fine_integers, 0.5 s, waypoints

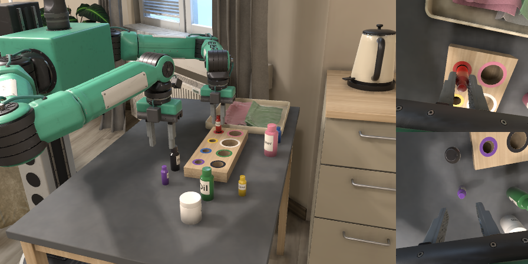R 485 -207 933, 0 1 -100, 100 -1 0, 46. L 559 110 878, 0 0 -100, 100 0 0, 20. Base. Camera 863 -1016 1355, -29 87 -41, 95 31 -4
48529,-20666,93261,-22228,-22102,-15,4594,55902,10977,87757,-22228,-22194,6,1985,0,0,0

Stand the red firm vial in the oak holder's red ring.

48527,-20673,93258,-22224,-22099,-6,4594,55895,10908,87093,-22234,-22201,16,1544,-6,7,-4
